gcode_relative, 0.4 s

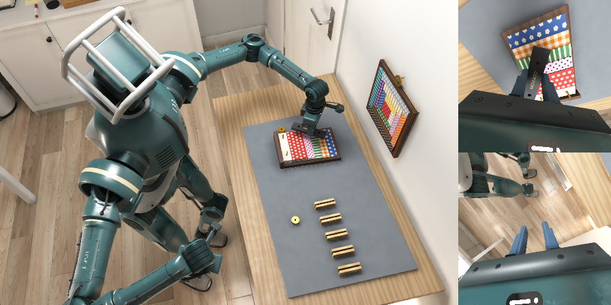R 302 -286 221, -23 18 -96, 97 10 -22, 30. L 485 338 102, -1 0 -100, -12 -99 0, 29. Base. Camera 597 -540 1237, -27 50 -82, 94 33 -11

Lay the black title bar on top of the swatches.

T2 G91 G1 X-21.9 Y-43.9 Z5.2 A-0.2 B-0.1 C-42.6 S0.0
